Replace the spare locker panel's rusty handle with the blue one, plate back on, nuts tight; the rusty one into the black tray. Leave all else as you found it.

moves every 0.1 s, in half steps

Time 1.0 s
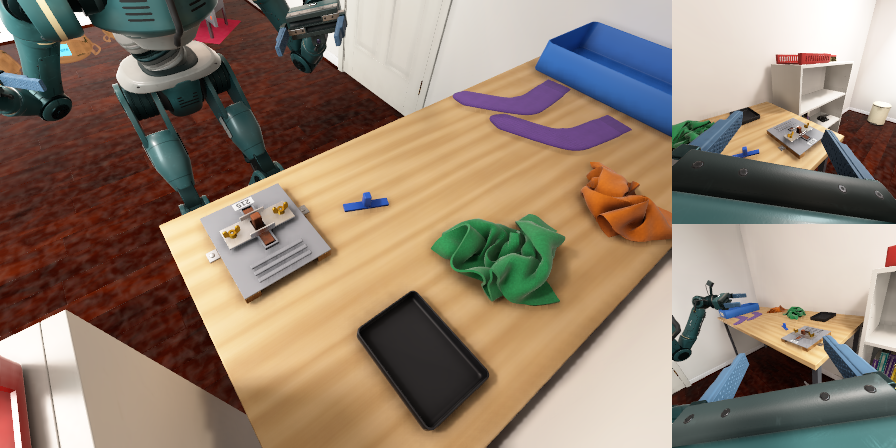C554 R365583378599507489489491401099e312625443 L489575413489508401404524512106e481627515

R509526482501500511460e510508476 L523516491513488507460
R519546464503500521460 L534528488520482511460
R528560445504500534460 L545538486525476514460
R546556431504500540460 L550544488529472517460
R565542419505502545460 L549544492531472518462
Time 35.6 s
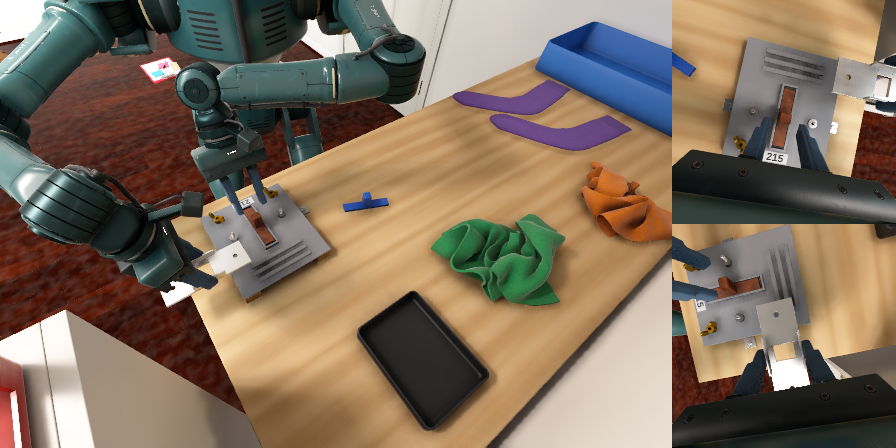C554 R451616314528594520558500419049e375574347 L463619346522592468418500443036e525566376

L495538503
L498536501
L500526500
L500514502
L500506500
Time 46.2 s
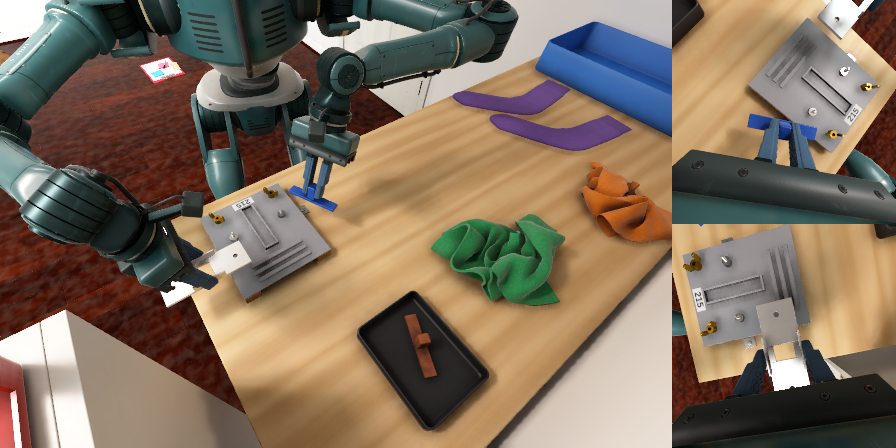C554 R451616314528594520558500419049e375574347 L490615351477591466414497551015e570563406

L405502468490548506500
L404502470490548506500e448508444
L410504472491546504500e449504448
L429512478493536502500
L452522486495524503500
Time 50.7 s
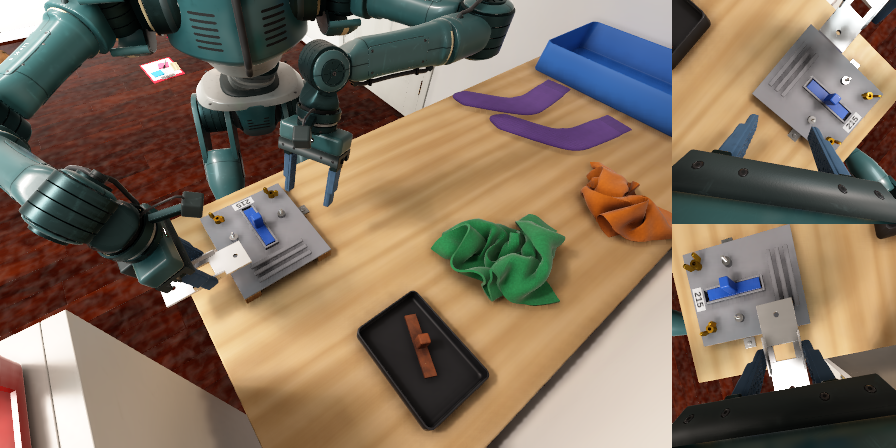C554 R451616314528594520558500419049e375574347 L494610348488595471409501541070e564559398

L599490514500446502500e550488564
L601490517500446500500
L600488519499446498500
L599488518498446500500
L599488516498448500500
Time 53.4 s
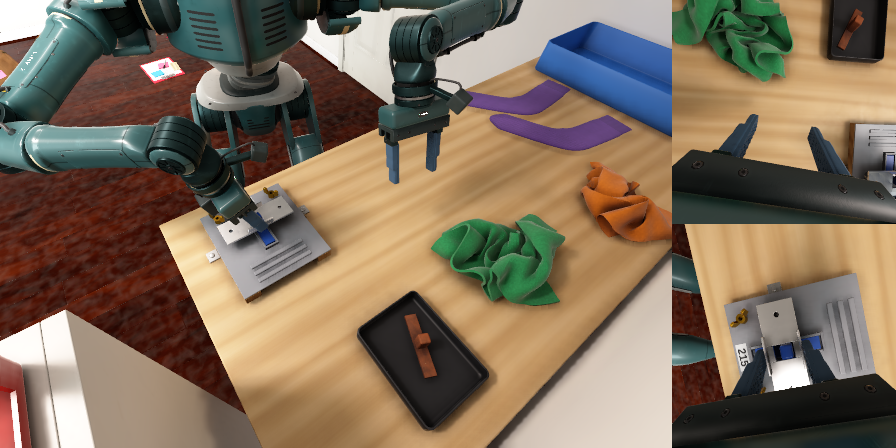C554 R465624347528594520558500419049e376581348 L539605356514594469409500458070e581557429

R500494500
hold
hold
R500498500
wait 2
R500500498
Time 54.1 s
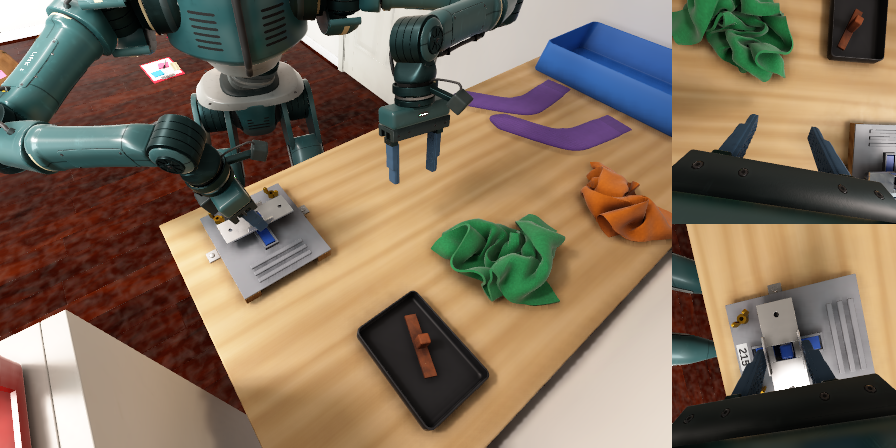C554 R465623347528594520558500419049e376580348 L539605356514594469409500458070e581557429

R503502497
R502504499
R500506500
R500506500
R500506500
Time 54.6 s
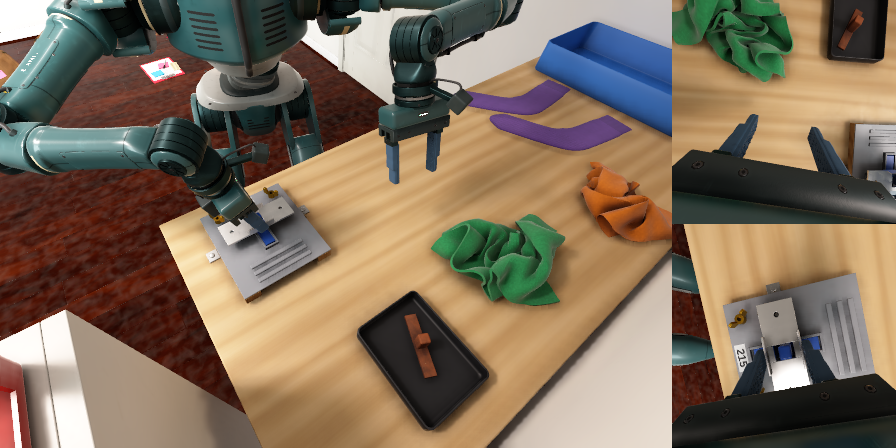C554 R465624346528594520558500419049e376581348 L539605356514594469409500458070e581557429

hold
hold
hold
R500504500
R500510500
R500512500
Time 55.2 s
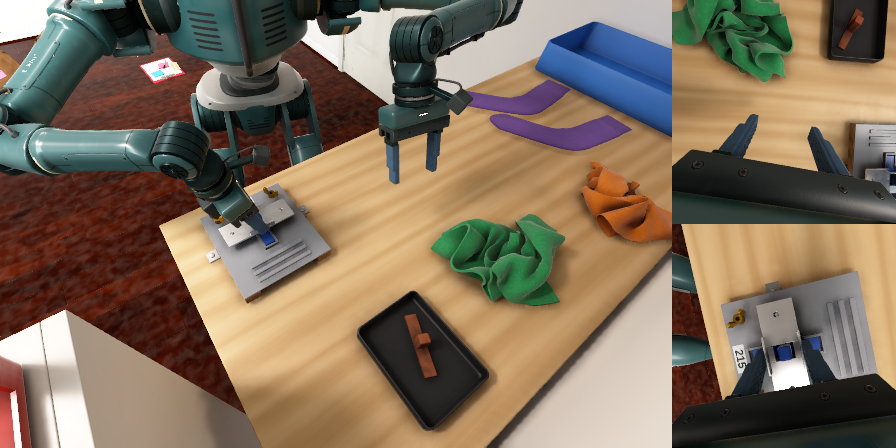C554 R465626346528594520558500419049e376581348 L539605356514594469409500458070e581557429

R500510500500502500515
R500506500
R498502500500500500500
hold
R500496500
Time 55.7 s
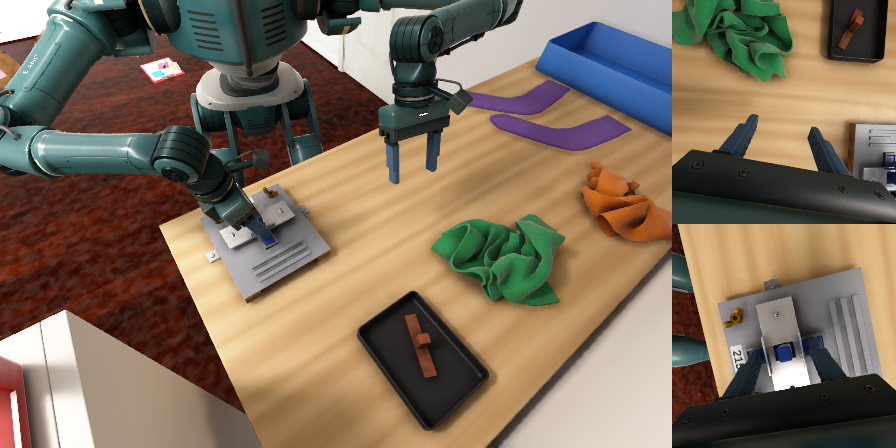C554 R465627346528594520558500418064e376582349 L539605356514594469409500458070e581557429

R502478500
R503458505500504502466
R505458520498526510500
R508472535498550518500
R509490546496566524500
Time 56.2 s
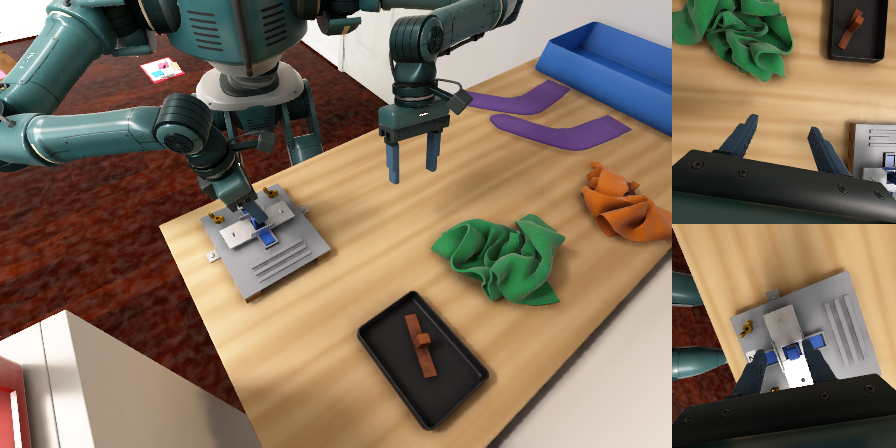C554 R466619350524596514541503409046e379578347 L539605356514594469409500458070e581557429

R511500554496574526500
R511504556497576528500
R509504554497574528500
R507504545497560522500
R504502532499544514500
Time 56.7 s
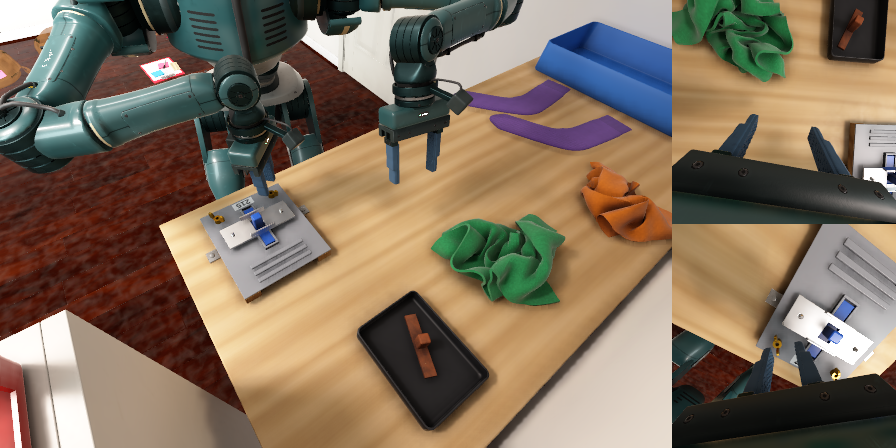C554 R469620364504600500477501403030e395576344 L539605356514594469409500458070e581557429

R502500517500524508500
hold
hold
hold
hold
R500512500500500500496
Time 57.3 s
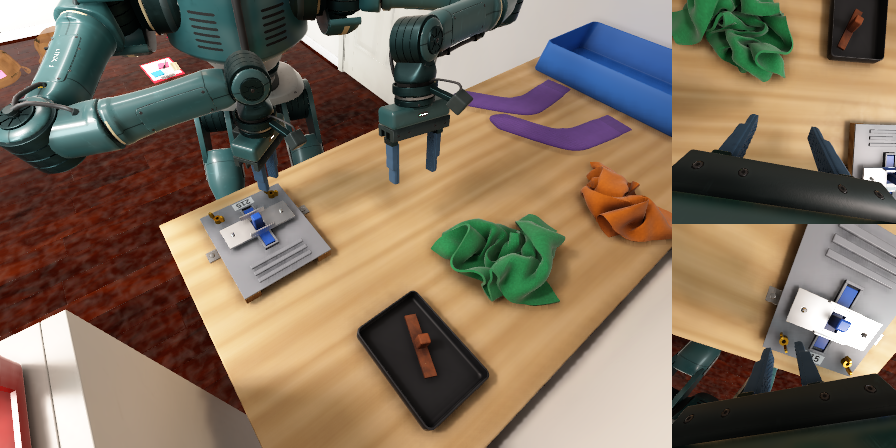C554 R469620366500600500467500406030e398576344 L539605356514594469409500458070e581557429

R500526502500498500500
R500534502
R500534500500498500500
R500532500500496500500
R500526500
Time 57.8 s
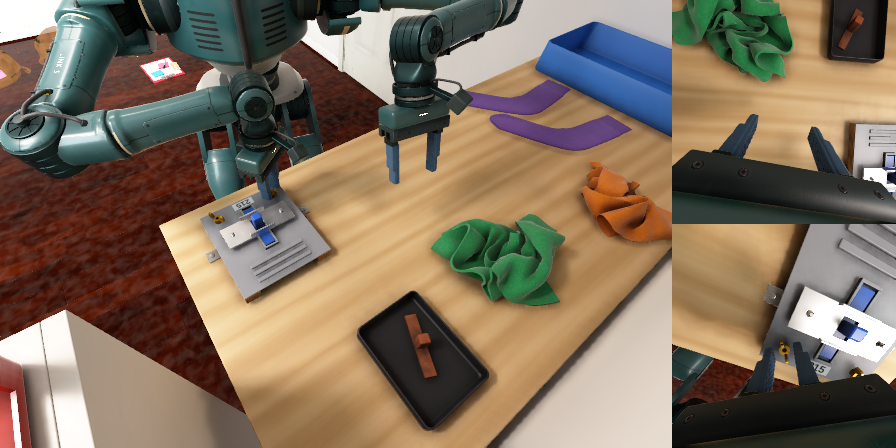C554 R469628367500600500469500405026e397580345 L539605356514594469409500458070e581557429

R500514502
hold
R500500500
R500500500500500500481
hold
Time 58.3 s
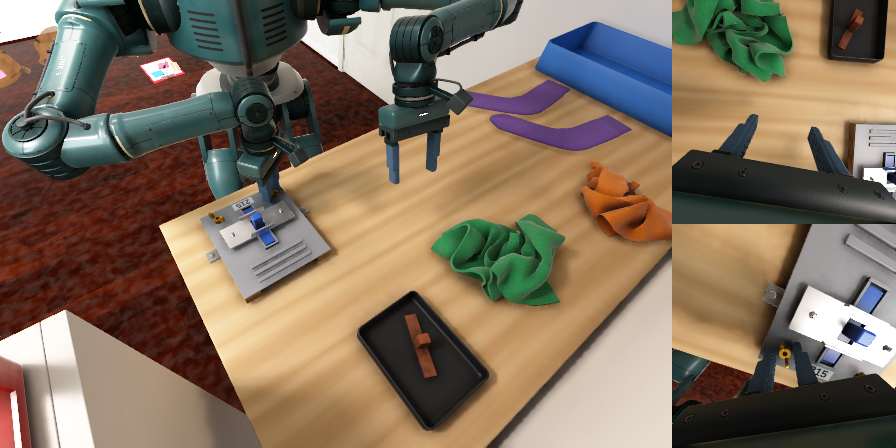C554 R469630367500600500469500405020e397581345 L539605356514594469409500458070e581557429

R500500500
hold
hold
hold
R500482500
R503464495
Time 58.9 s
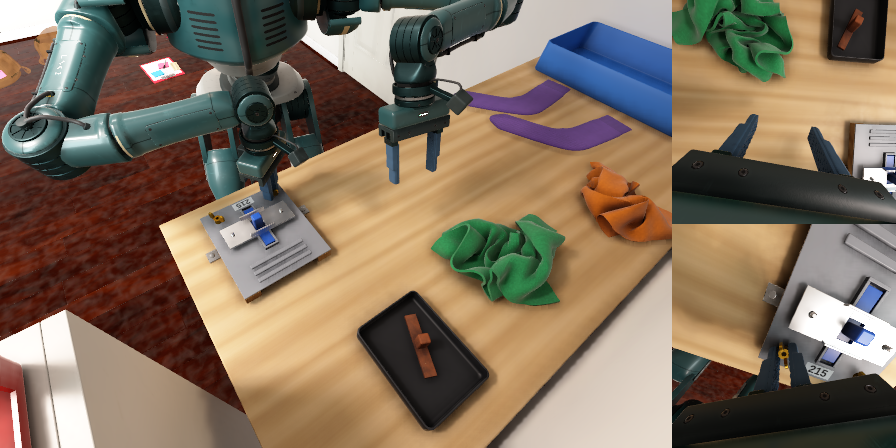C554 R469628367500600500469500405014e397580345 L539605356514594469409500458070e581557429

R515460473
R525468449
R528482443
R525496449
R516512467
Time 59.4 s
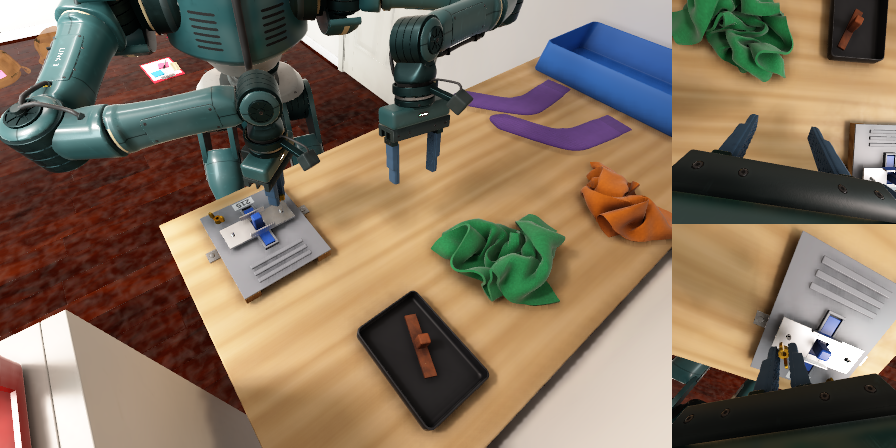C554 R475622355499600501469500405014e401575344 L539605356514594469409500458070e581557429

R508520485
R501518496
R500508498
R502504500
R501502504
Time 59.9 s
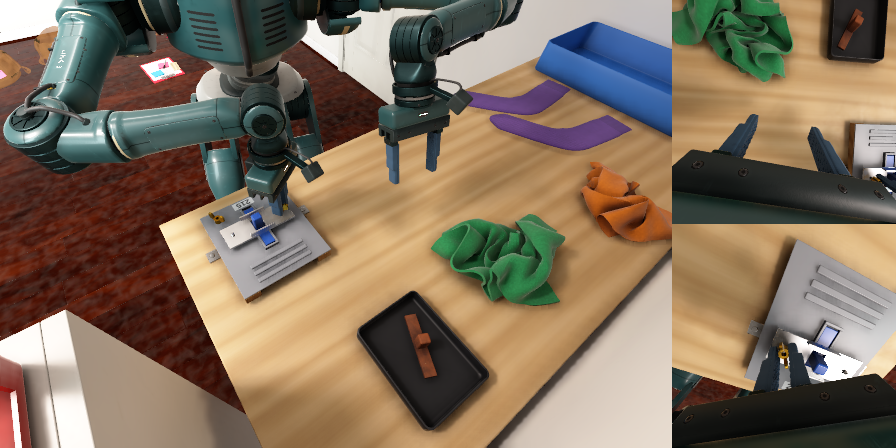C554 R476625353500600500469500405014e401576345 L539605356514594469409500458070e581557429

R497502503
R496502499
R498502500
R502500500
hold
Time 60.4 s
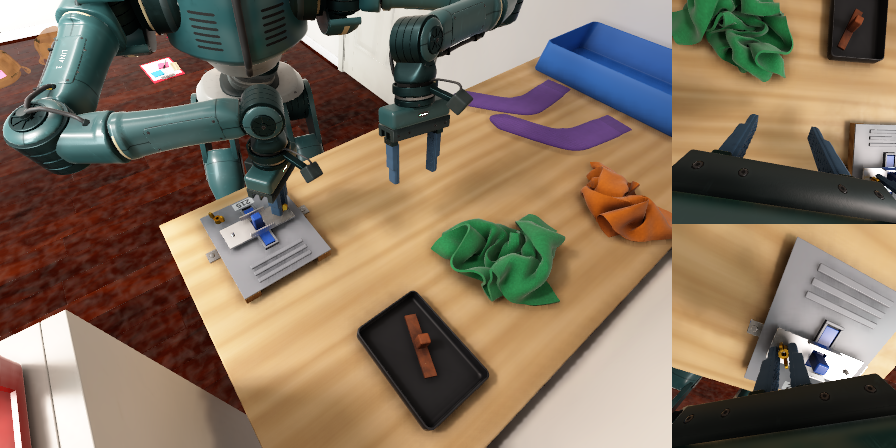C554 R475626354500600500469500405014e401577345 L539605356514594469409500458070e581557429

hold
hold
R500504500
R500506500500506500500
R500504500500538500500
R500502502500574498500
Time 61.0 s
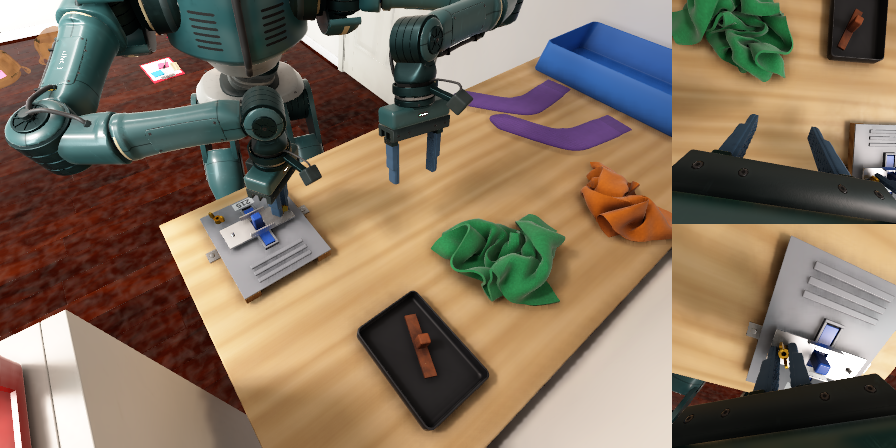C554 R475626354500600500458500409014e401577345 L539605356514594469409500458070e581557429

R500502502500590498500
R500502500500592500500
R500502500500592500500
R500502500500592500500
R500502502500594500500
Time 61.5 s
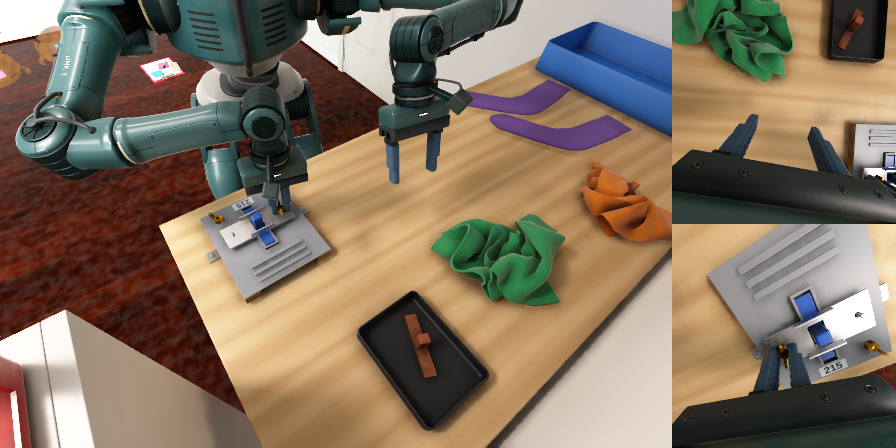C554 R476626354500600500404500472014e401581346 L539605356514594469409500458070e581557429

R500502502498588500500
R500502502500554500500
hold
R500502502500502500500
hold
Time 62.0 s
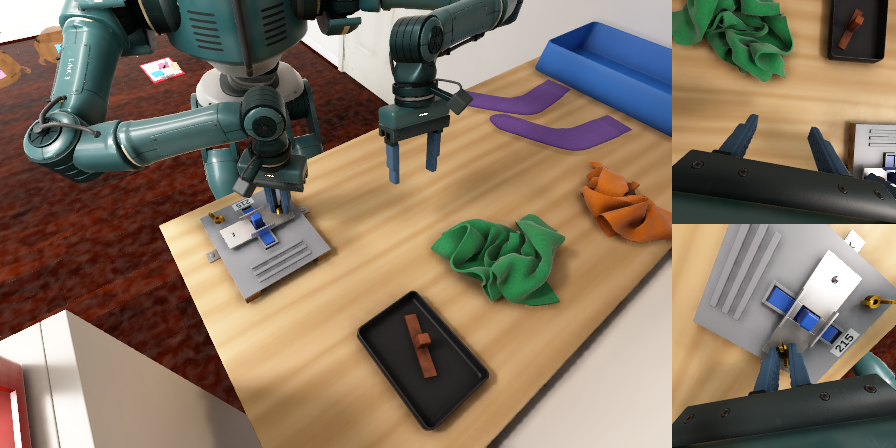C554 R476626354500600500401500515014e402583346 L539605356514594469409500458070e581557429

hold
R500500500500500500500
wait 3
R500500500500500500510
R500500500500500500507
hold
R500490500e499484496
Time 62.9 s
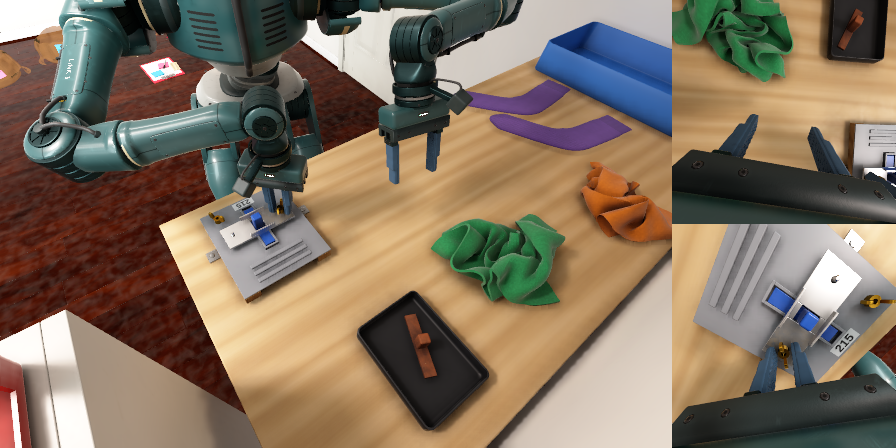C554 R476626354500600500401500515021e402583346 L539605356514594469409500458070e581557429

R500476500500498500491e499464489
R502468500e502464490
R507468498500500498493
R518480494500500498488
R527498492
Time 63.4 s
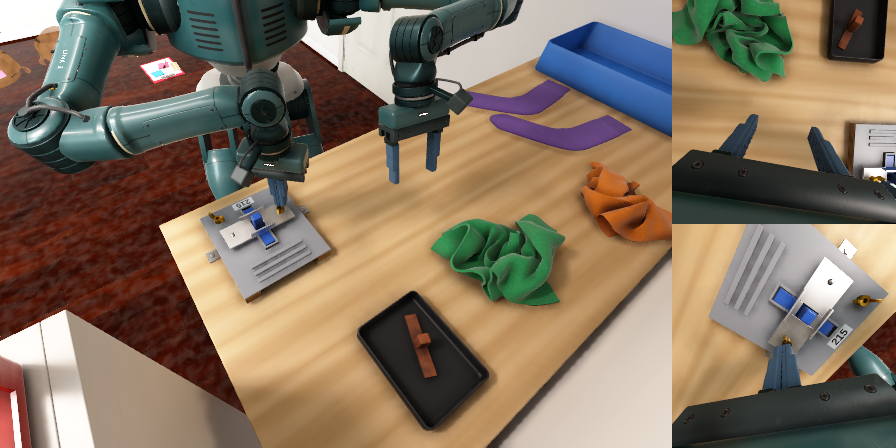C554 R477620353500600500401500514000e403576345 L539605356514594469409500458070e581557429

R524514494
R512524495
R491520485500494500500
R476508471500486500500
R464502479500484500500
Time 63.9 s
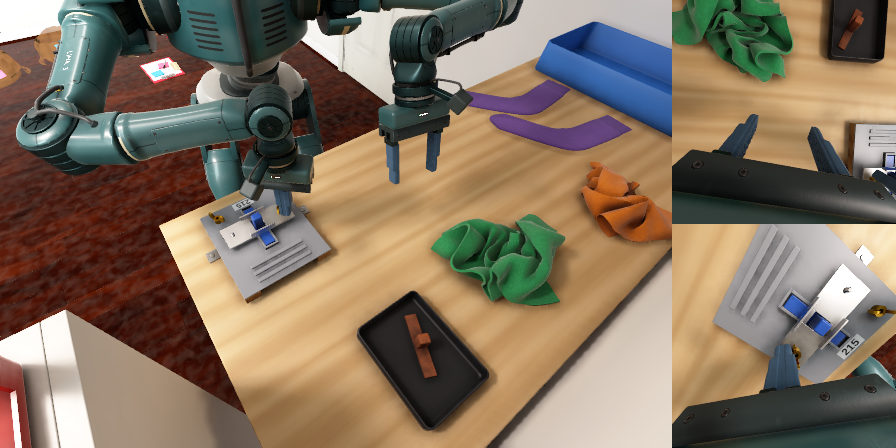C554 R478623349500600500400500509000e403577345 L539605356514594469409500458070e581557429

R455500499500482500500
R458500521500482502500
R472500538500482500500
R495502546500480500500
R515502547502480500500
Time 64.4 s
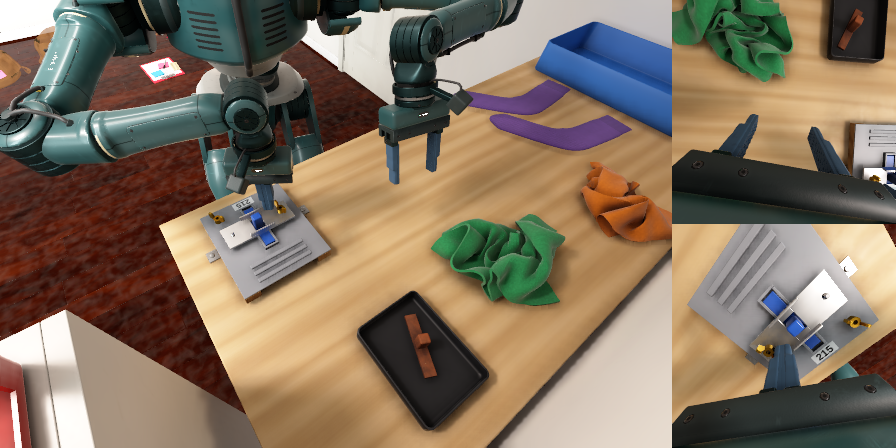C554 R470624355500600500400500492000e396578345 L539605356514594469409500458070e581557429

R536500531502482500500
R548500514500482502500
R548500491500482500500
R537500468500482500500
R515498454500482498500
